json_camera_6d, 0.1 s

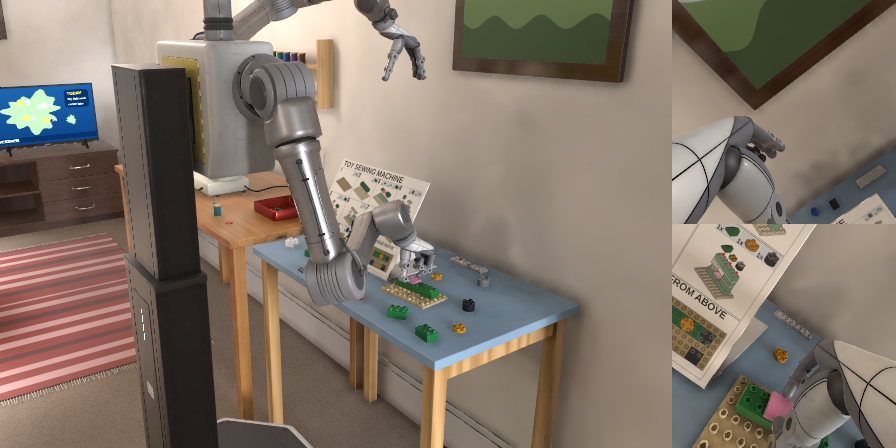R 211 149 1650, -3 93 36, 80 -19 57, 14, tips 16 29 122, 18 70 124, 7 49 68, -11 46 61. L 191 -414 1702, 0 95 31, -83 17 -53, 104, tips 9 10 133, 25 -112 135, 6 -113 135, -11 -113 131. Base. Camera 687, -1 -95 -31
{"right": {"position": [0.211, 0.149, 1.650], "rotation": [-0.599, -0.300, 0.743, 0.801, -0.193, 0.567], "gripper": 0.014, "thumb": [0.016, 0.029, 0.122], "index": [0.018, 0.070, 0.124], "middle": [0.007, 0.049, 0.068], "ring": [-0.011, 0.046, 0.061]}, "left": {"position": [0.191, -0.414, 1.702], "rotation": [0.558, 0.254, -0.790, -0.830, 0.174, -0.531], "gripper": 0.104, "thumb": [0.009, 0.010, 0.133], "index": [0.025, -0.112, 0.135], "middle": [0.006, -0.113, 0.135], "ring": [-0.011, -0.113, 0.131]}, "base": [0.000, 0.000, 0.000]}

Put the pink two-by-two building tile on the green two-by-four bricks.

{"right": {"position": [0.210, 0.152, 1.652], "rotation": [-0.599, -0.300, 0.742, 0.800, -0.192, 0.568], "gripper": 0.000, "thumb": [0.017, 0.053, 0.113], "index": [0.022, 0.047, 0.112], "middle": [0.007, 0.049, 0.069], "ring": [-0.011, 0.046, 0.062]}, "left": {"position": [0.191, -0.414, 1.702], "rotation": [0.558, 0.254, -0.790, -0.830, 0.175, -0.530], "gripper": 0.104, "thumb": [0.009, 0.010, 0.133], "index": [0.025, -0.112, 0.135], "middle": [0.006, -0.113, 0.135], "ring": [-0.011, -0.113, 0.131]}, "base": [0.000, 0.000, 0.000]}
